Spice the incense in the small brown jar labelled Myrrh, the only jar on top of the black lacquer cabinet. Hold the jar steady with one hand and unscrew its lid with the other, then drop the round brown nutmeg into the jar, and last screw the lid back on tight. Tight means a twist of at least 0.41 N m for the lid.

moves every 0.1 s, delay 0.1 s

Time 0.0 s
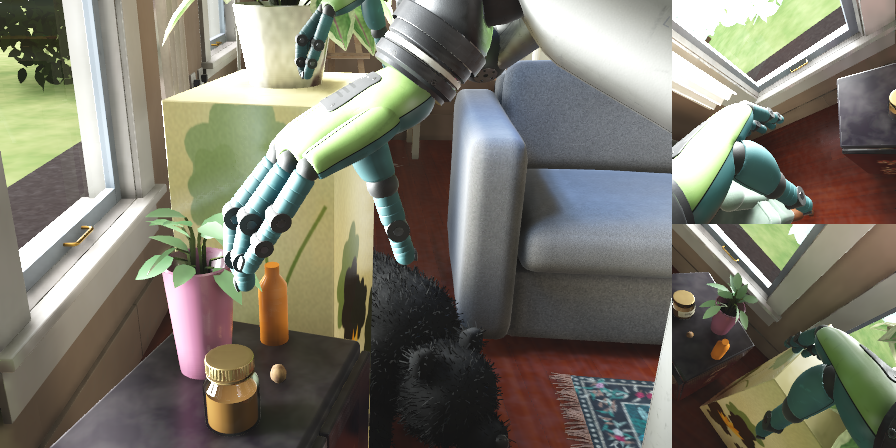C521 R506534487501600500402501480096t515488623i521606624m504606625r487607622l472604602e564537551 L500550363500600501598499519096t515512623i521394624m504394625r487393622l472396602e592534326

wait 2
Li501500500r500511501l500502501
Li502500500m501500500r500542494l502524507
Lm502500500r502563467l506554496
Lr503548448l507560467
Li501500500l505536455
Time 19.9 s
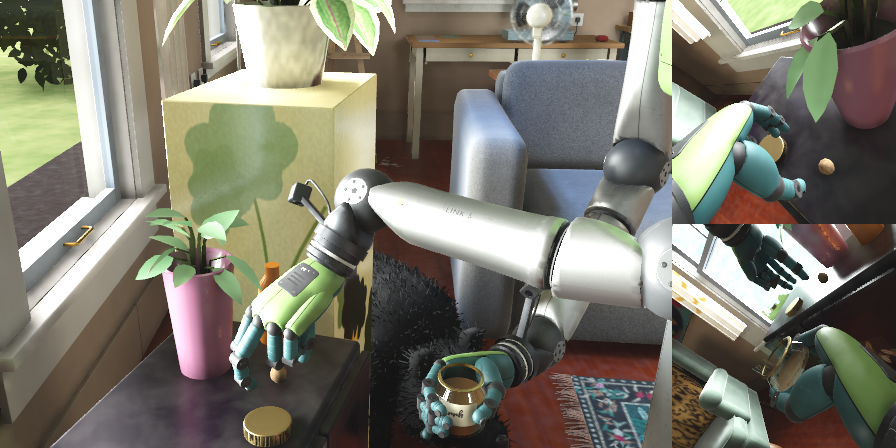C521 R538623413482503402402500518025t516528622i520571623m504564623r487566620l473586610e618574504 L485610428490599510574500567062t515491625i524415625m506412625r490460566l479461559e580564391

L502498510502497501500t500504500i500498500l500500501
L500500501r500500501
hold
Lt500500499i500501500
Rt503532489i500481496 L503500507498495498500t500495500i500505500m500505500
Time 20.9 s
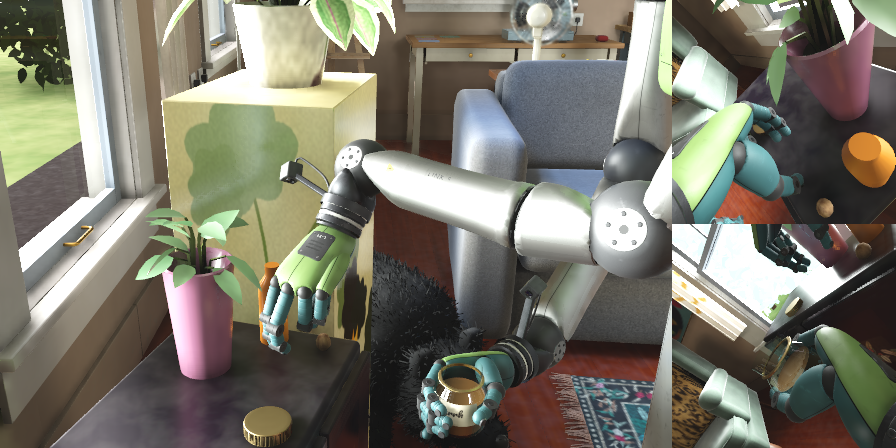C521 R538623413482503402402500518025t515527622i520571623m504564623r487567620l473586610e618574504 L490609441495600505554499584051t515485624i524420625m506420625r490459566l478461560e573559404

L506499513497491496500t500505500i500499500m500499500r500500501e487486517
Lm500498501l500500501
L501500501
hold
hold
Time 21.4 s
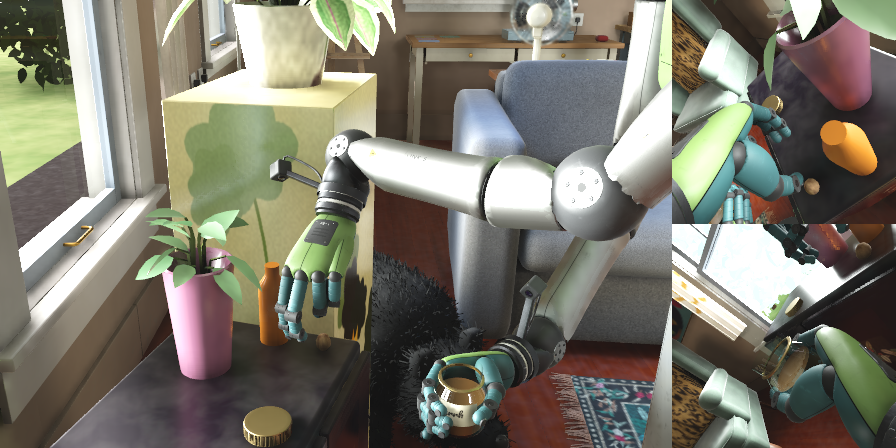C521 R538623413482503402402500518025t515527622i520571623m504564623r487567620l473586610e618574504 L493609446500600500543500591050t515486624i524421625m506421626r490459566l479461560e567554411

L505500505501497503500
L514501512503491508500e507506500
L519501517504489510500e508507498
L518501515504489510500e507506499
L513501511503492507500e505504500
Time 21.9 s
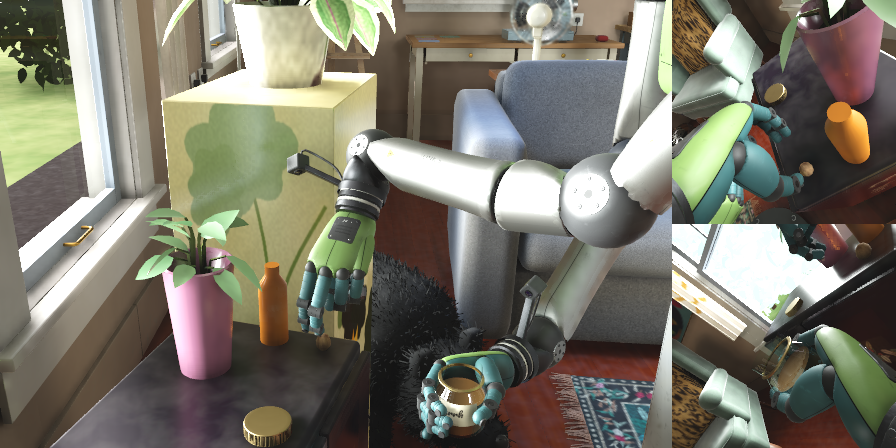C521 R538623413482503402402500518025t515527622i520571623m504564623r487567620l473586610e618574504 L499609452488599504531500595050t515486624i524421625m506421626r490459566l479461560e570556411

hold
hold
L499501500500500500500t500499500m500501499
L499509501t500494500i500505500m500505499e496497500
L498517501m500505500e493495500
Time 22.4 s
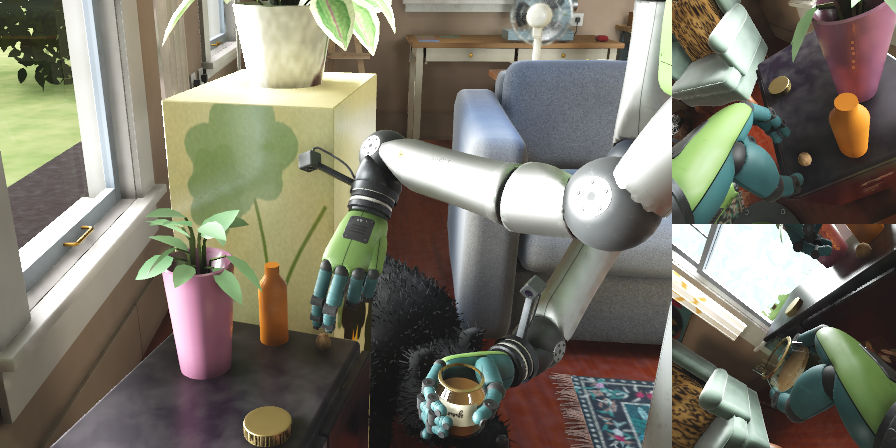C521 R538623413482503402402500518025t515527622i520571623m504564623r487567620l473586610e618574504 L501610454483598505526500597049t515485624i524421625m506422625r490459566l479461560e571557411

L496521500i500505500e492494501
L496521501t500491499i500504500m500504500r500500499l500500499e492493502
L496517501t499500500i500501500m500501500r499500500l500500499e492493503
L497514500t500494499i500504500m500504499r500500499e493494502
L499508500t500503501i500499500m500499500r500500501l500500501e496496501
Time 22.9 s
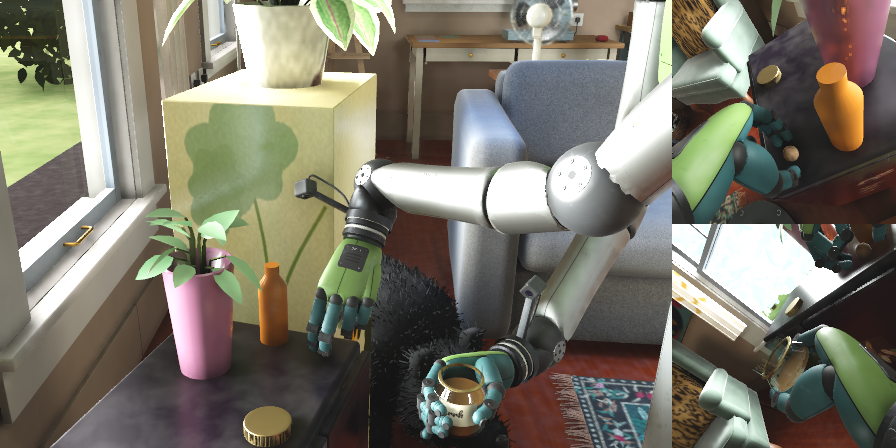C521 R538623413482503402402500518025t515527622i520571623m504564623r487567620l473586610e618574504 L499621454483598504526500597034t515477624i524428625m506428624r490460566l479461559e566553413

hold
Rt505532489i500481496m500498500r501493498
Lt500503500m500497501
Lt500499500i500502500m500500501
L500501500t500492500i500508500m500506501r500500499
L500500500t500489500i500511500m500510501e497499497
Lt500494500i500510500m500511501
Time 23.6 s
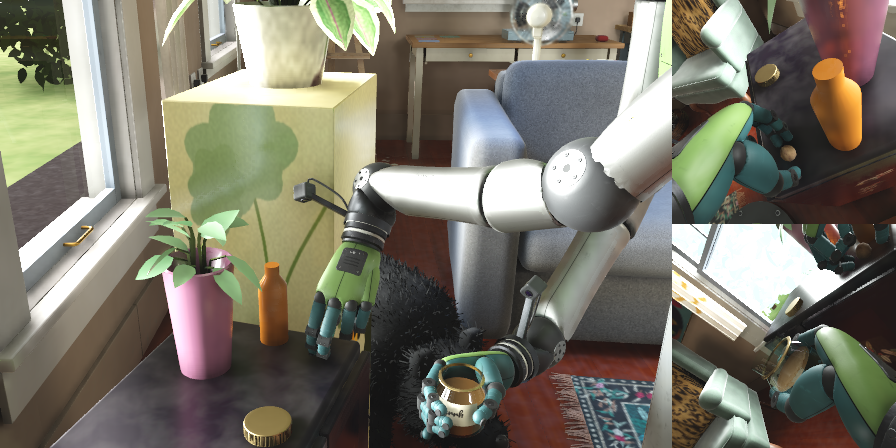C521 R538623413482503402402500518025t515527622i521571623m504564624r488567620l473586610e618574504 L499621454483599504526500597031t515476624i524430625m506429625r490460566l479461560e565552413

Lt500497500i500505500m500504500
L501501500t500501500i500500499
Lt500496498i500501499m500500499r500500499l500500499
Lt501492497i499502499m500502499r500500497l501500497
Lt501493498i499503499
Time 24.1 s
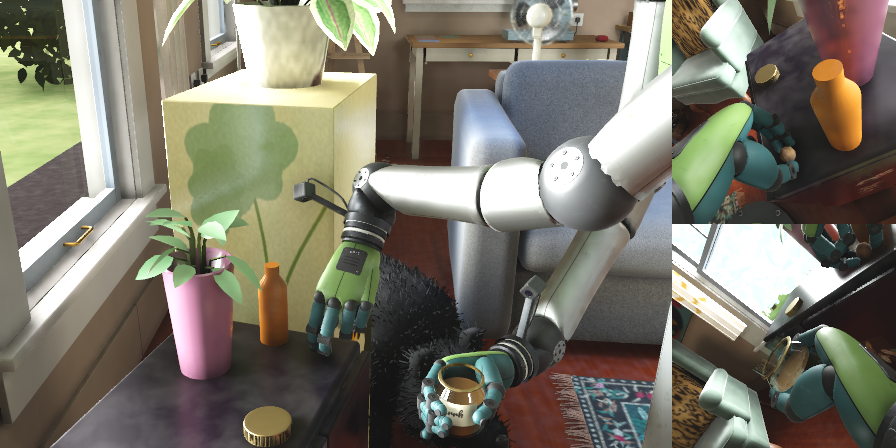C521 R538623413482503402402500518025t515527622i521571623m504564624r488567620l473586610e618574504 L499621454483599504526500597016t515468624i524438625m506437624r490460565l478461559e565552412

L500500500t500497500r500500497l501499497
Lt500499500i500503500r500500497
Li500502500r500500497l500500498e497498498
L500499500t500497499l500500498
Lt500496499r500499498e495497497
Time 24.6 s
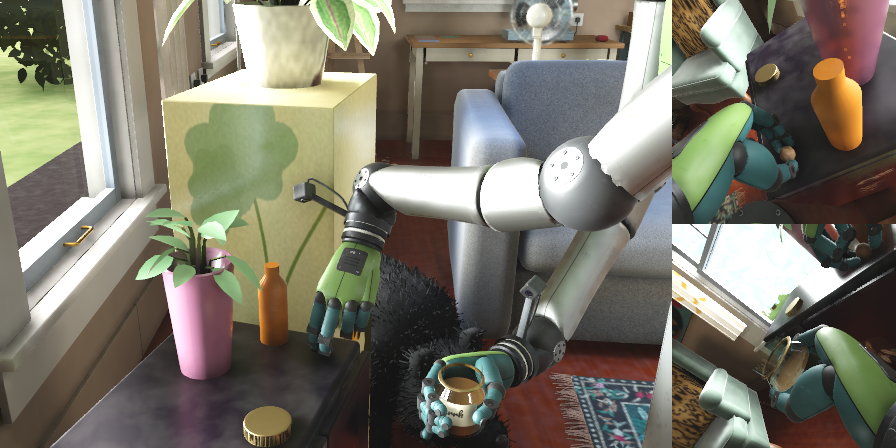C521 R538623413482503402402500518025t515527622i521571623m504564624r488567620l473586610e618574504 L499621454484599505526500597015t515469624i524439625m506438624r490460561l479460555e564552412

Ll500499499
L500499500i500502499l500499499e495496497
L500498500r499499499e495496496
L500497499e495496496
L501495500e495497495
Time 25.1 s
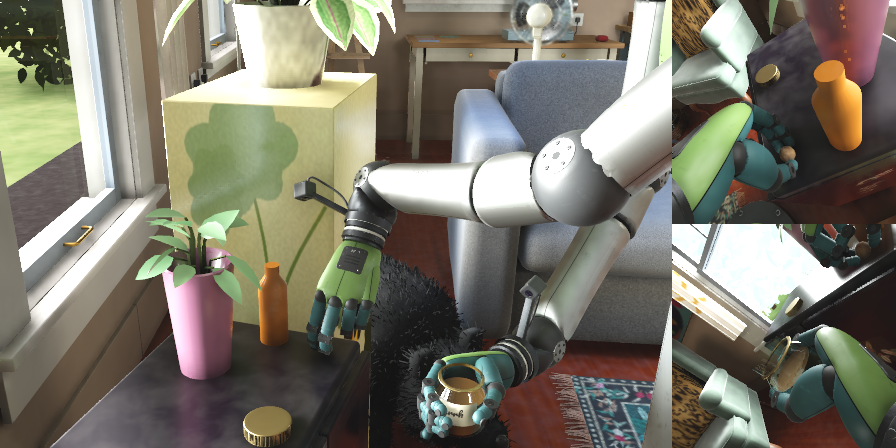C521 R538623413482503402402500518025t515527622i521571623m504564624r488567620l473586610e618574504 L499620454483598505526500597015t515468624i524439625m506438624r490459559l479459553e562550411

L501491500e495497494
L501490500e495496493
L502490499e494496492
L502490499e494496493
L501491500e495496494
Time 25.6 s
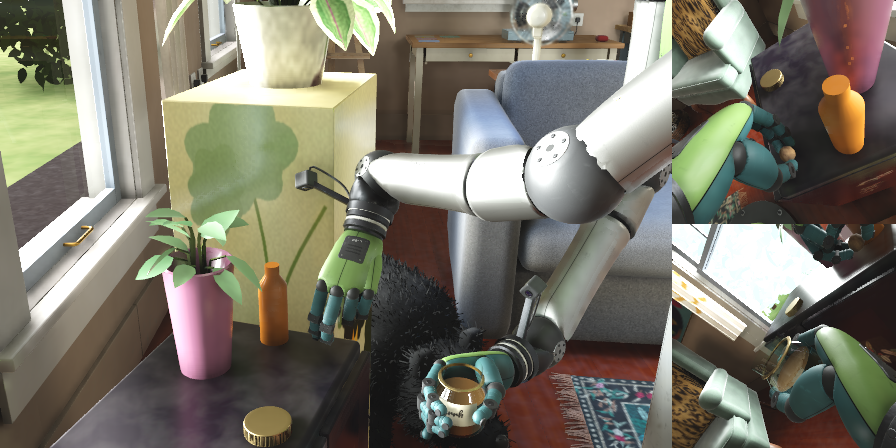C521 R538623413482503402402500518025t515527622i521571623m504564624r488567620l473586610e618574504 L500615454483599504526500596015t515468624i524439625m506438624r490458558l478459553e559547406

L500494500e496497497
hold
hold
hold
L515495488499504499500e496499475
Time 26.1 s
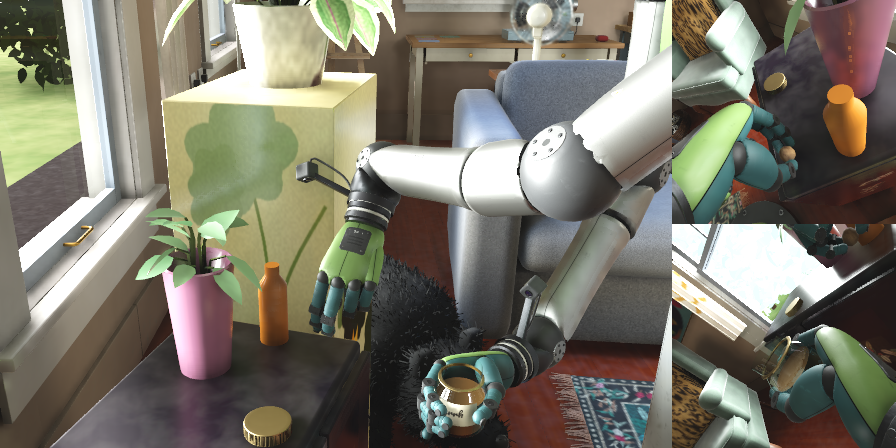C521 R538623413482503402402500518025t515527622i521571623m504564624r488567620l473586610e618574504 L500613454484599504526500597015t515468624i524439625m506438624r490458558l478459553e558547405

R500500500498500501500 L530491475499508497500e497501452
R500499499497500501500 L538489467498510495500e503504445
R499499499497500501500 L541487467498511495500t501495499i499503499e508503446
R500499499497500501500 L542487466498512495500m500503499r500499499l500500499e510501449
R500499499497500502500 L541488465497511495500t501494499r500499498l500499498e511498452
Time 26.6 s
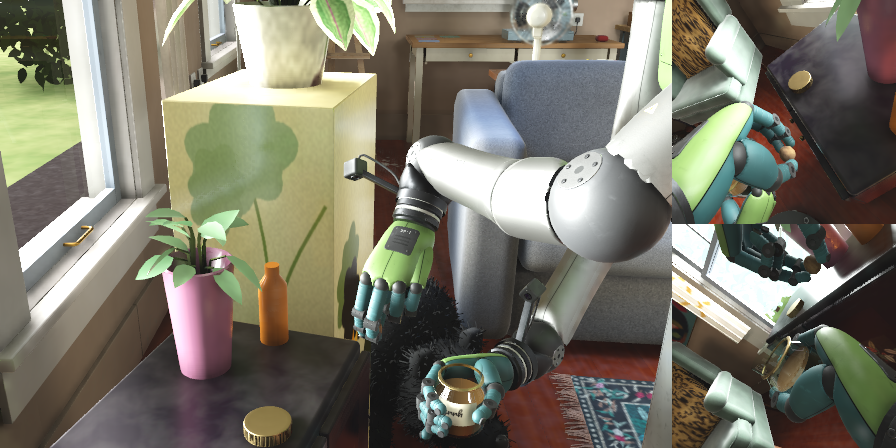C521 R538622413482499402402499518025t515527622i521571623m504564624r488567620l473586610e617574503 L517608440490599504542501591015t515468624i524439625m506438624r490458558l478459553e558548384

R500500499498500501500 L538489468497510495500e511496459
L535490472498510495500e511495464
R500499500499500500500m500497499r500493497 L531495475498509495500i499504499e511495469
L525501479498508496500e510496475
L515509487498505497500e507499486
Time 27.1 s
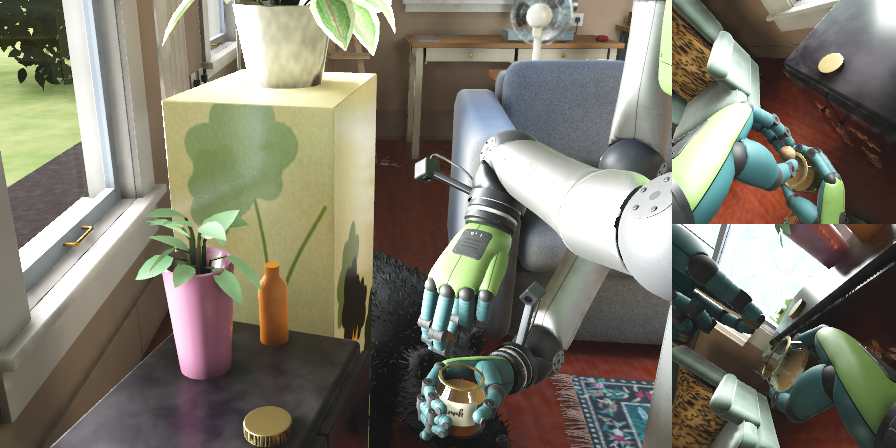C521 R538622413482495402402499518025t515527622i521571623m504564624r488566619l473586610e615574502 L536603424498600501558500582014t515468624i523439625m506438624r490457557l478458551e564546362

L506514495499503499500t500497499i500503500m500501500e504501496
L501511499r500500501l501501501
hold
L500500500500500499500t500496499m500502499
hold
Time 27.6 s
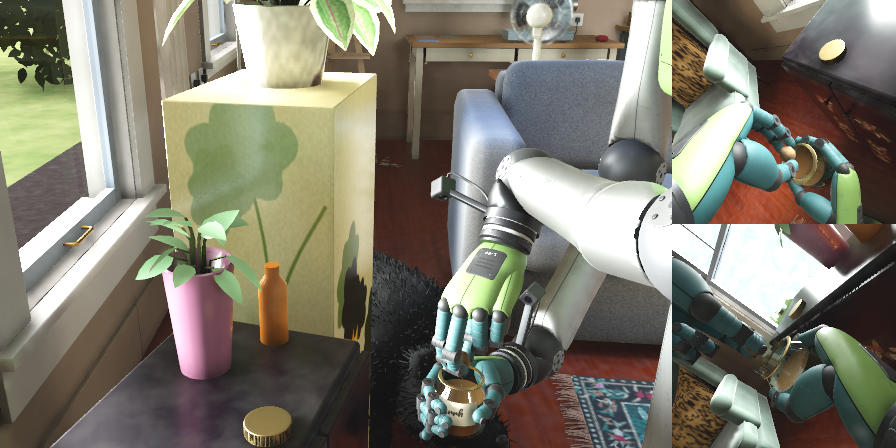C521 R538622413482495402402499518025t515527622i521571623m504564624r487566619l473586610e615574502 L539607421500600500561500579015t515469624i524439625m506438625r490457557l479459552e567546358

hold
L501499503
L501498506
R500500500 L501498505
hold
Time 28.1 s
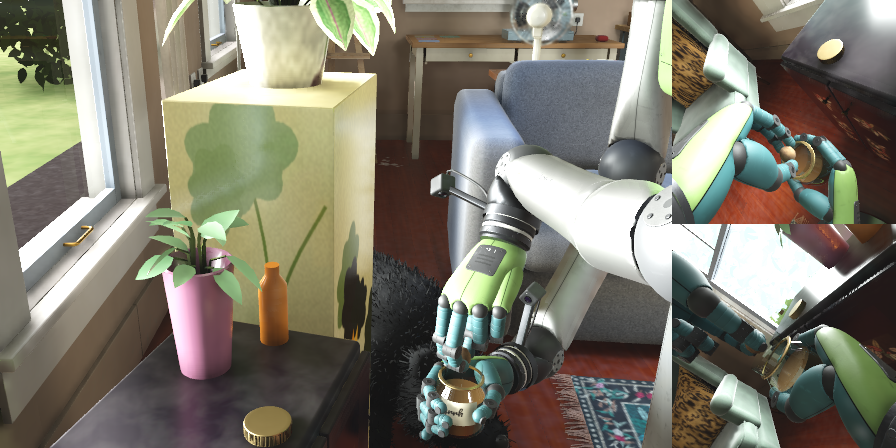C521 R538622413482495402402499518025t515527622i521571623m504564624r487566619l473586610e615574502 L540607423501600500561500579015t515469624i524439625m506438624r490457558l479459552e566546359

hold
Lt500497499i500502499m500501500r500500501
L500499500t500499500i500501500r500500501
L500498500t500501500i500499500m500499500r500500499
Lt500501500i500498500r500500499
L500499500t500502500i500498500m500498500
